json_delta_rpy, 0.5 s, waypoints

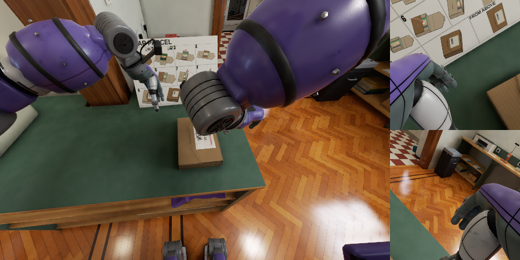R 411 -136 181, 20 -11 -97, 44 -88 19, 52, tips 15 13 125, 21 80 125, 4 80 125, -12 81 122. L 550 112 158, -34 -15 -93, -94 -4 35, 81, tips 15 2 124, 21 -94 126, 4 -95 126, -13 -96 121. Base. Camera 171 -4 474, 61 -3 -79, -5 -100 0

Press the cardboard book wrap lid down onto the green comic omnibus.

{"done": true}
